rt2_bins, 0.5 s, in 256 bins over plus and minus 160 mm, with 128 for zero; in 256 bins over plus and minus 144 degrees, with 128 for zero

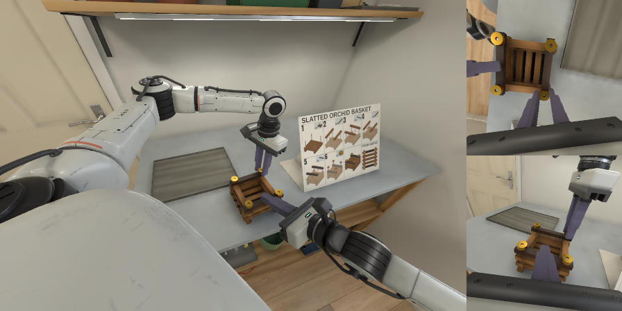R 417 183 99, 19 89 -41, 98 -21 1, 0. L 513 267 98, 0 0 -100, 15 99 0, 24. Base. Head 43 40. Camera 132 58 525, 56 52 -64, 68 -73 0

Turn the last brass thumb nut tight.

0 128 128 128 128 128 128 255 128 128 128 128 128 128 186 128 128 128 128 128
